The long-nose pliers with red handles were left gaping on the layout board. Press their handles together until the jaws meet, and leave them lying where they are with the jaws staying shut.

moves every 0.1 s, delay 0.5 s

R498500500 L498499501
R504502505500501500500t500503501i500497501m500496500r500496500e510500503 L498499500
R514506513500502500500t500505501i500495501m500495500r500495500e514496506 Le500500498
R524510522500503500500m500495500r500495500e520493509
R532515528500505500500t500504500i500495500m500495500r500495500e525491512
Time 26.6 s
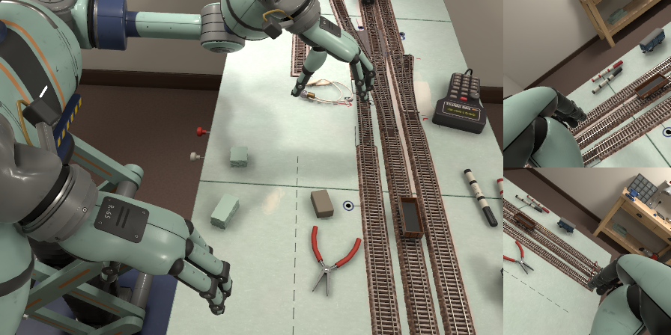C548 R476607307501600499600499492096t515488623i521606624m504606625r487607622e415621268 L533627408500600501400500507096t515512623i521394624m504394625r487393622e478629467

R535517532500506499500t500505501i500497500m500499500e527487514
R535519532500506499500t500516502i500491501m500496500e529490516
R535520531500505499500t500502500i500499500m500499500e534496520
R535522531500505499500t500507501i500496501m500497500
R534524531501506499500t500493499i500504499m500499500
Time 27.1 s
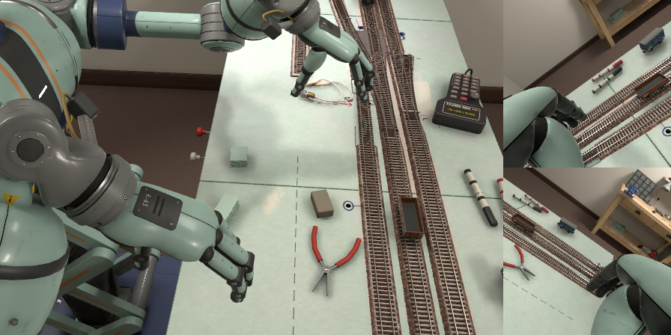C548 R484611313500600499599500488093t515493624i521600625m504601625r488601622e418619269 L532627408500600501400500507096t515512623i521394624m504394625r487393622e478629467

R533525530501506500500
R532527529500506500500m500501500
R531529528500505499500i500501500
R530532527500505499500
R528534526500506499500
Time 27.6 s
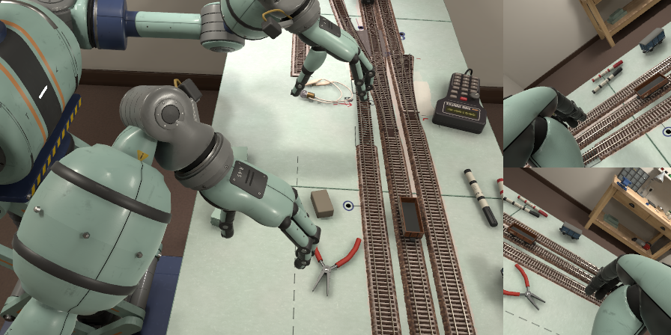C548 R504622330500600499597500478078t515503626i521594626m504597625r488598622e433614278 L532627408500600501400500507096t515512623i521394624m504394625r487393622e478629467

R525537523500506499500e522514527
R522540521500505500500
R517536516500505499500
R511528511500504499500
R505517505
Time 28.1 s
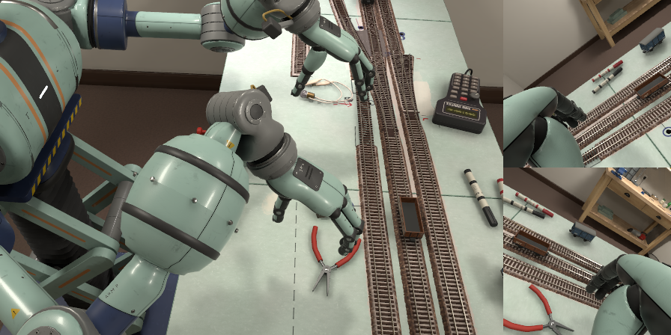C548 R522638346500600500595500467086t515497625i521598625m504598625r488598622e448620291 L532627408500600501400500507096t515512623i521394624m504394625r487393622e478629467

R500507502
hold
hold
hold
hold
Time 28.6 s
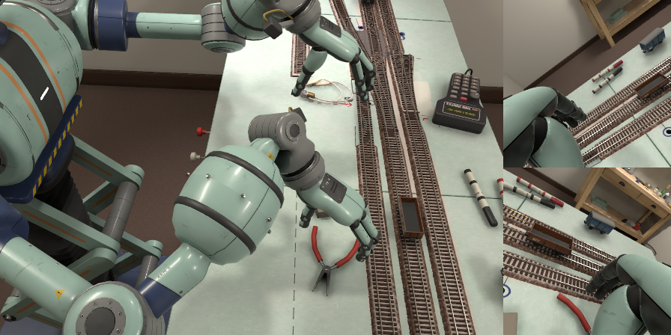C548 R532657355499600499591500459086t515497625i521597625m504598625r488598622e456628302 L533627408500600501400500507096t515512623i521394624m504394625r487393622e479629467

hold
R497498500
hold
hold
hold
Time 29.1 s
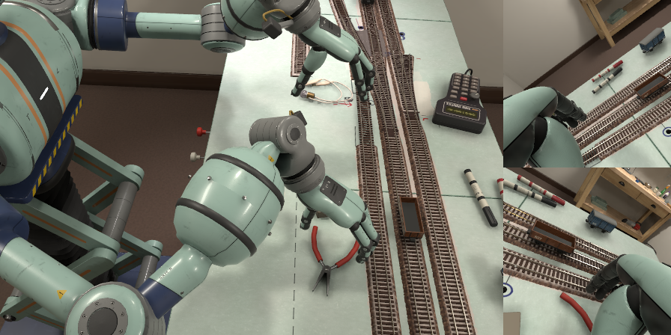C548 R532658355500600499591500459086t515497625i521597625m504598625r488598622e456629302 L533627408500600501400500507096t515512623i521394624m504394625r487393622e479629467

R499505499501501500500
R499511498
R498514498
R498513499
R498509499
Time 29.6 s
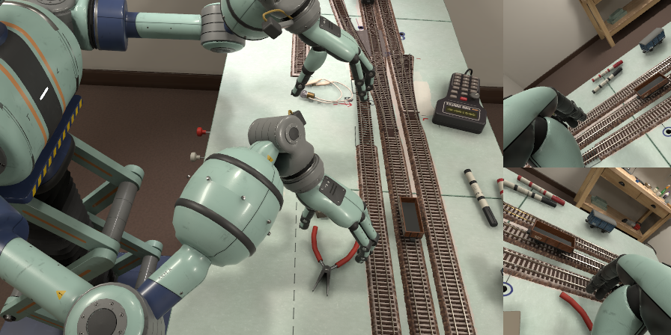C548 R532657355500600500591500459086t515497625i521597625m504598625r488598622e456629302 L532627408500600501400500507096t515512623i521394624m504394625r487393622e479629467

R498507500
R498505501
R499503501
hold
hold
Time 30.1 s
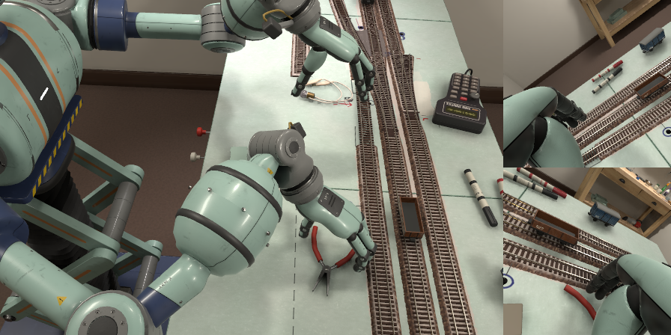C548 R532664354500600500591500458086t515497625i521597625m504598625r488598622e455632301 L533627408500600501400500507096t515512623i521394624m504394625r487393622e479629467

Ri500498500m500498500r500499500
R498500500t500504500i500495500m500494500r500495500
Rt500507500i500492500m500491500r500492500
Rt500510500i500490500m500488501r500490500
Rt500510500i500489500m500488501r500490500
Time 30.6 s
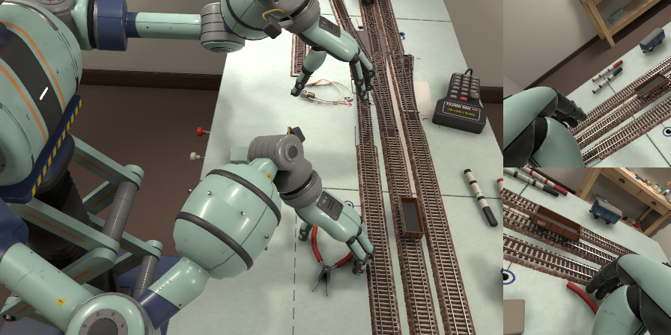C548 R532665354500600500591500458086t515497625i521597625m504597625r488598622e455633301 L532627408500600501400500507096t515512623i521394624m504394625r487393622e478629467

Rt500498499i500501500m500488500r500489500
Rt500495500i500504500m500488500r500489500
Rt500505500i500496500m500501500r500496500
Rt500514500i500489500m500502500
Rt501518499i500488499m500502499
